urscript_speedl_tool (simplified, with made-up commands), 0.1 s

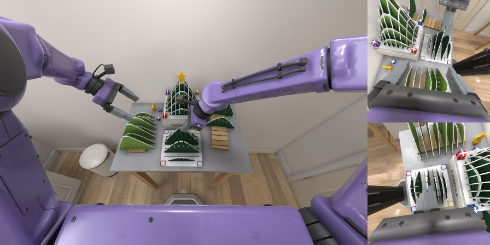R 3 445 286, -47 88 1, 1 -1 100, 2. L -210 369 340, 65 76 -1, -1 0 -100, 94. Base. Head 0 54. Camera 1502, 0 81 58, 100 0 0

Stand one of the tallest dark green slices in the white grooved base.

right: speedl(in_tool([-0.007, 0.001, 0.010, 0.00, 0.00, 0.00]), a=5)
right: rq_move(255)
left: speedl(in_tool([0.000, 0.000, 0.000, 0.00, 0.00, 0.00]), a=5)
left: rq_move(0)
set_base([0.000, 0.000, 0.00])
set_head([0.00, 0.00])
